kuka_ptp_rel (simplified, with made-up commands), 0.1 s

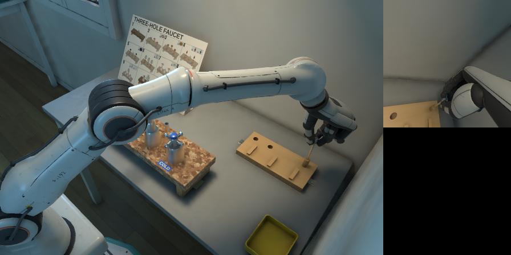R joints 31 45 52 -17 54 -9, 772 -416 154, 0 0 -100, 82 -58 0, 5, tips 21 53 176, 34 81 178, 9 78 178, -14 60 81, -31 59 73. Torso joints 392. Base. Camera 86 -519 777, 54 47 -70, 66 -76 -1

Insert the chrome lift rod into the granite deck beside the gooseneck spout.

PTP_REL {A1 0.06, A2 0.27, A3 -1.53, A4 0.23, A5 1.98, A6 -2.08}
GRIP(0.0)
